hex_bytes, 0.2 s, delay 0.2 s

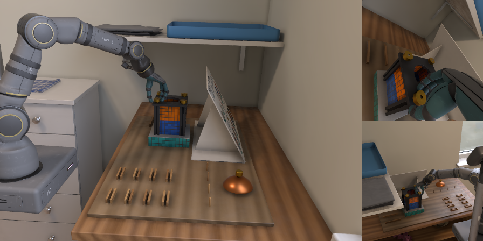R -83 349 1198, -1 100 -1, 82 1 58, 32, tips 13 17 104, 21 62 105, 5 61 105. Base. Camera 1344, 1 34 94, 100 -3 0

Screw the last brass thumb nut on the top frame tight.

8008067F97FC7F931199E800800800800800800800800800800800800
